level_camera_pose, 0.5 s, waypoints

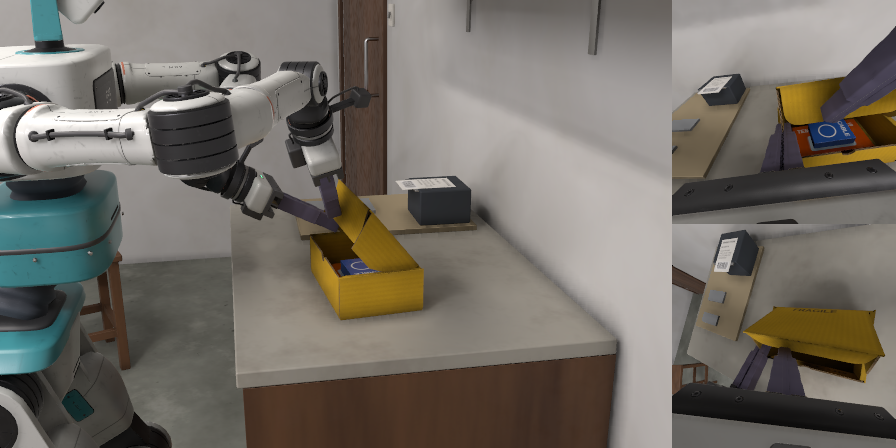R -13 356 1194, 15 86 48, 25 44 -86, 0. L -16 403 1266, 86 48 20, 23 0 -97, 2. Base. Camera 1337, -1 31 95, 100 2 0
R497589548515586548525544414000 L496601567586548520523500403002 B500500500

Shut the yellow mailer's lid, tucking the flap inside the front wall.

R499574543495589545523545414000 L496601566586547519522499403000
